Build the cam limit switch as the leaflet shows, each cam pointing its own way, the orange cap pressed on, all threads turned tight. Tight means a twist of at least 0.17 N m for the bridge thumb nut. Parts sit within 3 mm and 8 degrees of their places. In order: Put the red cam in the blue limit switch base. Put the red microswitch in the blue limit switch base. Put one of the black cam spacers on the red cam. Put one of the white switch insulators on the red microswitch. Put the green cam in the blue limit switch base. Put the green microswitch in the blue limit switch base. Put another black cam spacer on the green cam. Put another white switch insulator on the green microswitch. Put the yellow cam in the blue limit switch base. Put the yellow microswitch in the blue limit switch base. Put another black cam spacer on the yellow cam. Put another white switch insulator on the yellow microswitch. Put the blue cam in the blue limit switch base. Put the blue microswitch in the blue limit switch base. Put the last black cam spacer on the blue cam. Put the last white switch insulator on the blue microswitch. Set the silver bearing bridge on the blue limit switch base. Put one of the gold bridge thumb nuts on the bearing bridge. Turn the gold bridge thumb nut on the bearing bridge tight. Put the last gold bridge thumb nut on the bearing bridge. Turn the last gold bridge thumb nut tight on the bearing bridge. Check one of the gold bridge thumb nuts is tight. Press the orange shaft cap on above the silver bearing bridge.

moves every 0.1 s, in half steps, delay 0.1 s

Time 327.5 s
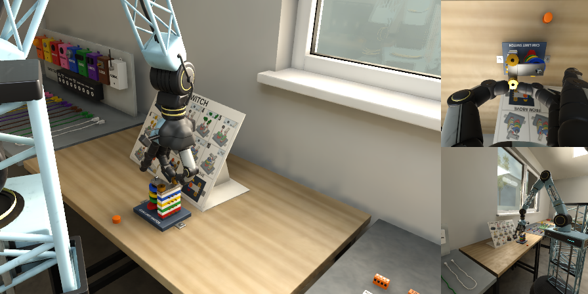C526 R475630473500600500446500584013t500478658i530606671m500514660r470596675e442462421

R500502498500612500500t500501499i500501500m500498499
R500502498500600500500t500499500i500501500m500501500
R498502498500562500500
Rt500498500m500501500
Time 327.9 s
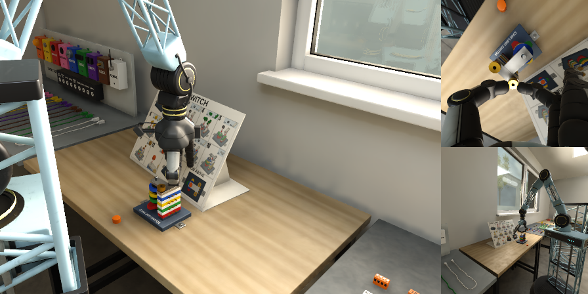C526 R476630473500600500515500599014t500478658i530607671m500515660r470596676e437462425

Rt500498500m500501500
Rt500496500m500504500
Rt500497500m500504500
R500500500500498500500t500499500i500504497m500504500r500505497
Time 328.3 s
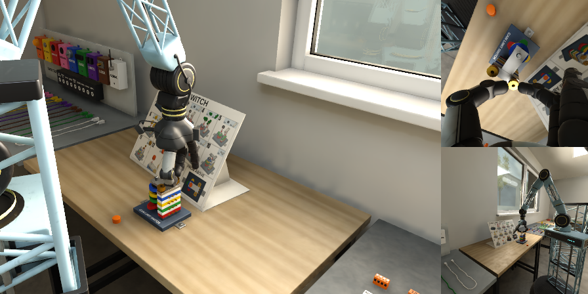C526 R475630473500600500518500598018t500476658i530606672m500517660r470596676e437462426

R500500500500470500500t500501500i500511492r500515492
R498498500500430500500i500510493r500517490
R496498498500400500500r500516490
R496498498500392500500t500501500i500511491r500513491
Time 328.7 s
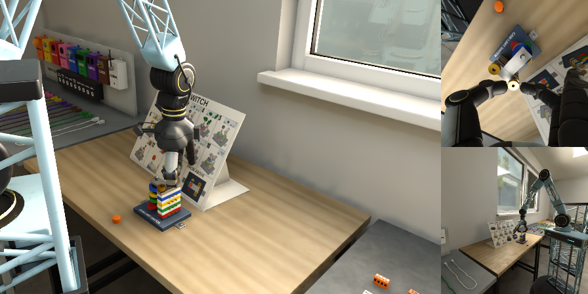C526 R475630473500600500488500599022t500475658i530613667m500521660r470611667e439462423

R498500498500392500500i500509492r500510492
R500500498500392500500i500508493r500507494e533504472
R500500498500392500500i500505496
R500500498500392500500i500503497
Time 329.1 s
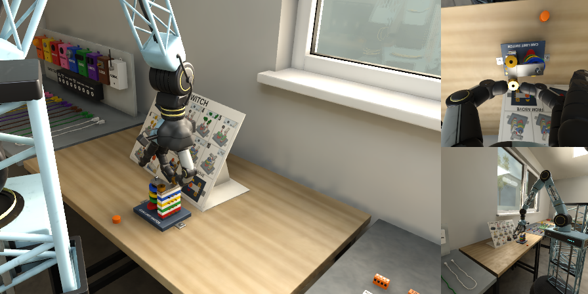C526 R475630472500600500423500563021t500476658i530620662m500521660r470623658e445462417

R498502498500392500500i500505496
R500500498500392500500r500501499
R500500498500394500500
R500500498500394500500i500501499
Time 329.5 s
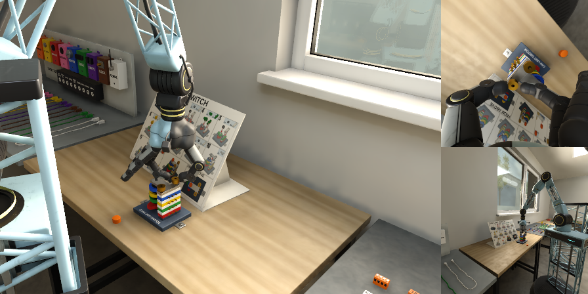C526 R475630472500600500400500502021t500476658i530624658m500521660r470624657e450463413

R500500498500392500500e540516464
R502500498500392500500
R502500500500392500500t500502500m500499500
R500502500500394500500t500505500m500496500
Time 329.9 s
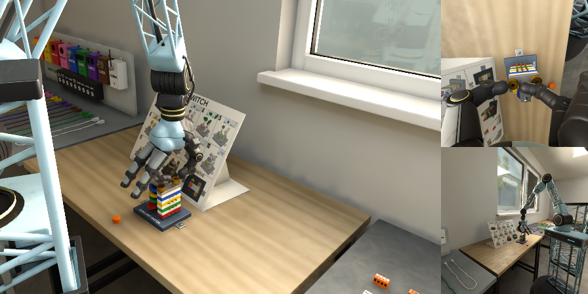C526 R475630471500600500432500427021t500476658i530625657m500521660r470625657e460467405

R502500500500398500500
R502500498500430500500t500501500m500496500
Rt500499500m500496501
Rm500496500
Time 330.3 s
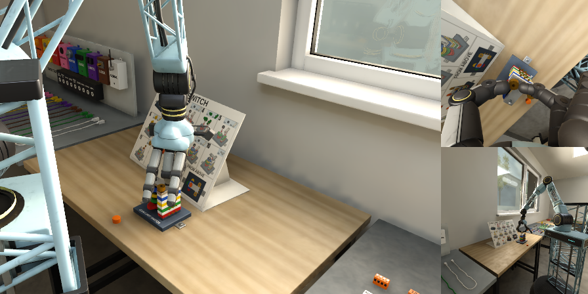C526 R476630472500600500485500401015t500479658i530625657m500517660r470625657e465469400

Rt500502499i500499501m500498499r500499501
Rt500503498i500495504m500497497r500497503
R498500500500520500500t500505498i500493506m500496497r500495504
R498500500500558500500i500493506r500494505
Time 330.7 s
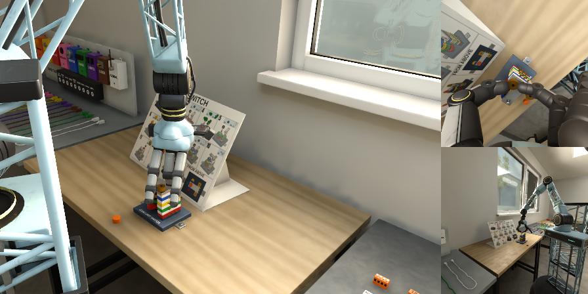C526 R475630472500600500484500401014t500478658i530622659m500516660r470623658e465469401

R496500500500592500500i500493505m500494498r500493505
R496500500500606500500t500505498i500494504m500494497r500494505
R496500498500610500500t500506498i500494504m500493497r500494504
R498500498500610500500i500494504m500492496r500494504
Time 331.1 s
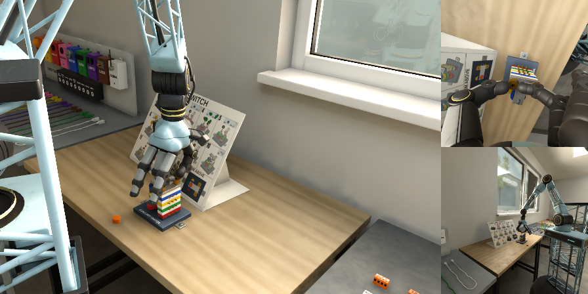C526 R475630472500600500430500429014t500478658i530613666m500515660r470615664e457465407

R498500498500608500500t500507497i500494504r500493505e469490529
R498500498500608500500i500494504m500491496r500495504
R496500498500608500500t500508496i500494503m500490495r500494504
R496500498500608500500i500494503r500493504
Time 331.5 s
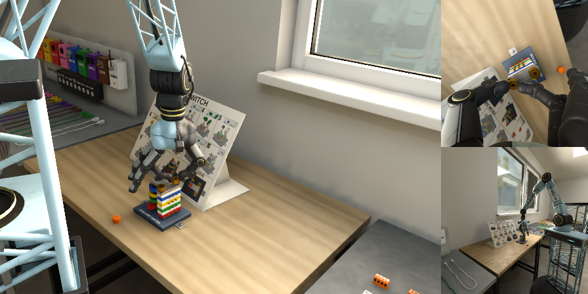C526 R475630472500600500400500497013t500479658i530607670m500515660r470608669e450463413

R496502498500608502500t500509496i500495503m500489494
R496502498500608502500t500509495i500496503m500488493r500494503
R496502498500608500500t500510495i500495503r500494503
R496502498498610500500
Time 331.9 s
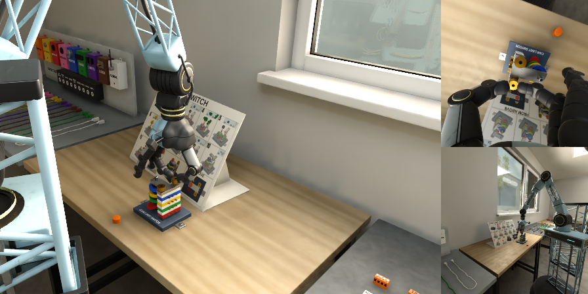C526 R475630472500600500425500566013t500479658i530601674m500515660r470601673e444462419

R496502498500610500500t500509496m500488494r500496502
R496502498500608500500t500504498i500501500m500495497r500499500
R496502498500608500500t500499500i500502499m500499500r500502499
R496502500500582502500m500501500
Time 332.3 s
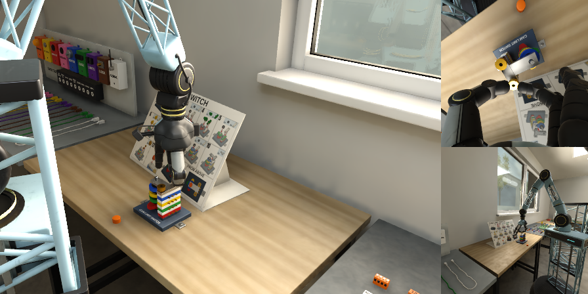C526 R475630472500600500490500600013t500479658i530599675m500516660r470597675e438461424

R498502500500542500500t500498500r500503499
R500500498t500498500m500501500
Rt500497500m500502500
Rt500497500m500503500
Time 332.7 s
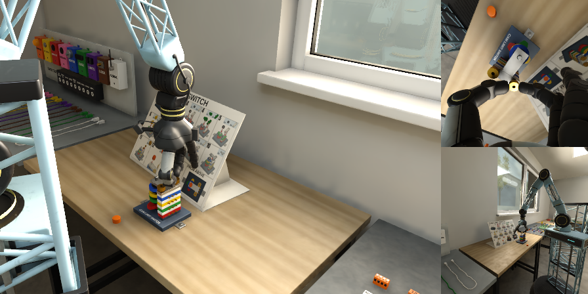C526 R475630472500600500519500598016t500478658i530600674m500517660r470600674e436461426

Rt500498500i500506497m500504500r500505497
R500500500500490500500t500499500i500515491r500514491
R500500500500454500500t500501500i500516490r500516490
R500500500500416500500i500514490r500515490
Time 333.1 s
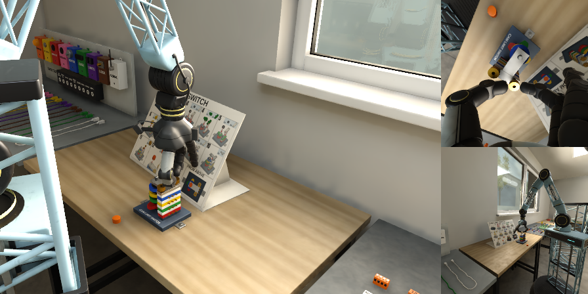C526 R475630472500600500513500599022t500476658i530609669m500521660r470609669e437461425

R500500500500396500500i500511491r500511492e531504471
R500500500500392500500i500508493r500507494
R500500498500392500500r500504496
R500500498500392500500i500503498r500502498
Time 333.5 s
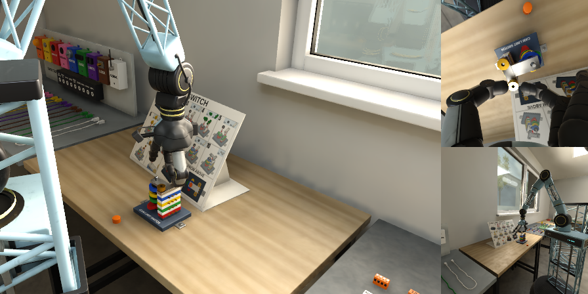C526 R475630472500600500445500584022t500477658i530623659m500522660r470622659e443462420

R498500498500392500500r500505496
R498500498500392500500
R500500498500392500500r500503497
R500500498500392500500
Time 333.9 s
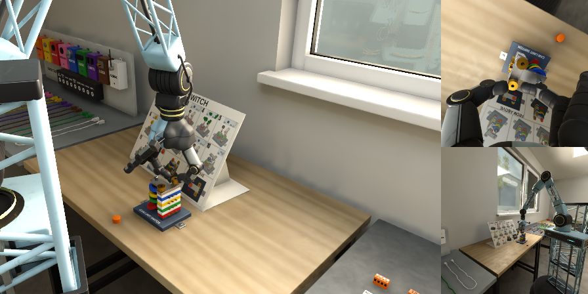C526 R474630472500600500403500523022t500476658i530625657m500522660r470625657e449463414

R500500498500392500500
R500500498500394500500e540514466
R502500498500394500500
R502500500500392500500
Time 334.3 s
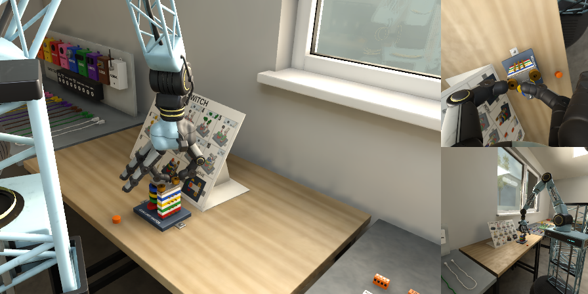C526 R475630472500600500413500450022t500476658i530625657m500522660r470625657e456465407

R500500500500392500500m500496500
R500500500500392500500m500495500
R502500498500408500500m500495500
R500500500500448500500m500494500
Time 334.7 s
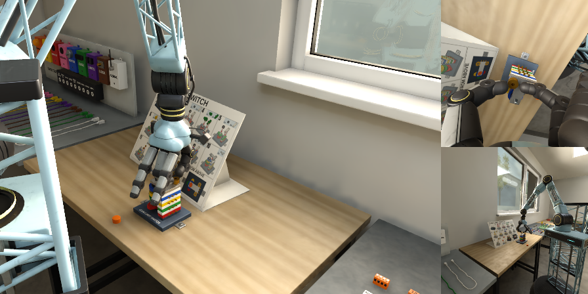C526 R475630472500600500471500404018t500476658i530625657m500518660r470625657e464469401

Rt500502499m500498499r500499501
R498500500500500500500t500505498i500498502m500495497r500496504
Ri500496504m500496497r500493506
R500502500500502500500i500495504m500495498
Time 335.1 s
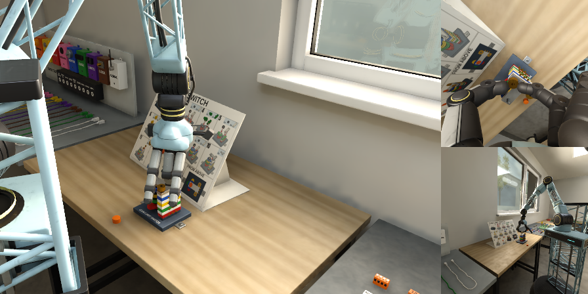C526 R475630472500600500485500401014t500478658i530624658m500515660r470623659e465469400

R500502500500534500500t500505498i500495504m500494497
R500500500500574500500i500495504r500495504
R498500500500602500500i500493505m500493496r500494505
R500502500500610500500t500506498i500493505m500492496r500494505
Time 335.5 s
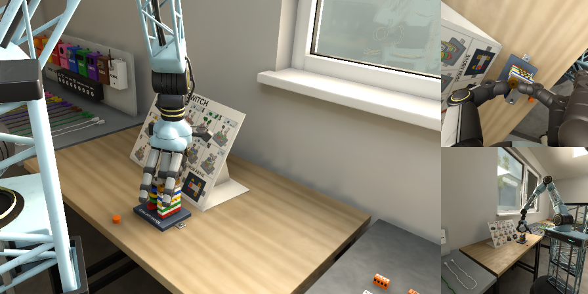C526 R475630472500600500455500411014t500478658i530617663m500515660r470616664e460467404

R500502500500610500500t500507497i500493505m500491495r500497502
R500500500500610500500i500493505m500490495r500499500
R500500500500610500500
R500502500500610500500t500508496i500495503m500489494r500502498e473492529
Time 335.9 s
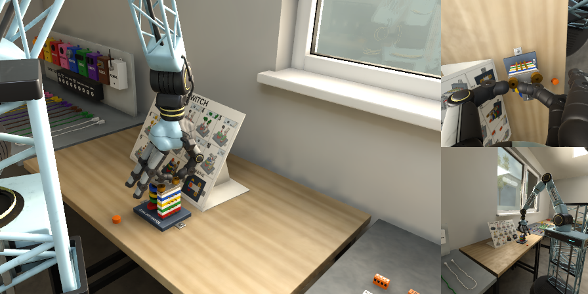C526 R475630472500600501406501467014t500478658i530608670m500515660r470608670e452464411

R500502498500610502500t500509496m500487494r500503498
R500502498500610502500i500497502m500487493r500503498
R498502498500608500500t500510496i500496502m500486493r500503498
R498502498498608500500
